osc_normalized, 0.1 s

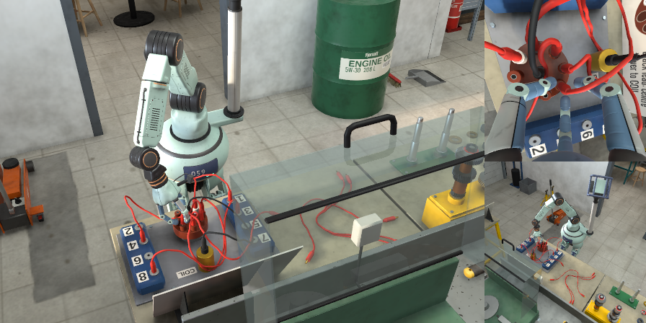R 410 -177 135, 24 31 -92, 80 -60 0, 32, tips 0 -24 147, 21 12 147, -20 12 147. Base. Camera 1617 -423 1280, -74 29 -60, 38 92 -3

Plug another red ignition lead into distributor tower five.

[0.006, 0.000, -0.004, -0.098, 0.059, 0.026, 0.55, 0.000, 0.000, 0.000, 0.000, 0.000, 0.000, 0.000, 0.000, 0.000, 0.000, 0.000, 0.000]
